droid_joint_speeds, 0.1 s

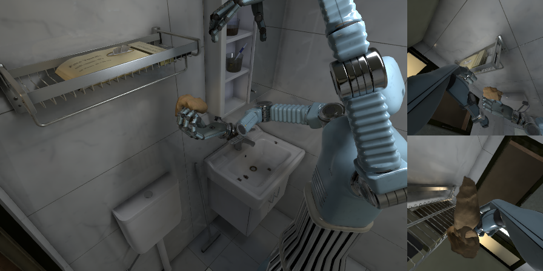R joints 59 48 -53 110 -57 -38 -50, 584 -16 1540, 20 -1 98, 73 66 -14, 0, tips 17 81 126, 25 98 127, 7 96 129, -11 90 122, -28 93 106. L joints 153 25 -74 32 -88 105 -140, 429 -58 1767, 0 0 -100, -100 0 0, 108, tips 16 -23 126, 25 -155 127, 7 -155 127, -11 -156 122, -28 -156 103. Torso joints 615. Camera 434 628 1933, 12 -79 -60, -99 -13 -3

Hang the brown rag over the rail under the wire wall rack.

[0.12, 0.24, 0.04, -0.13, -0.52, 0.44, 0.16, 1.00, 0.000, 0.000, 0.000, 0.000, 0.000, 0.000, 0.000, 0.000, 0.000, 0.000, 0.000, 0.000, 0.000, 0.000, 0.000, 0.00, 0.01, 0.00, 0.03, 0.00, 0.00, 0.01, 0.00, 0.000, 0.000, 0.000, 0.000, 0.000, 0.000, 0.000, 0.000, 0.000, 0.000, 0.000, 0.000, 0.000, 0.000, 0.000, 0.001]
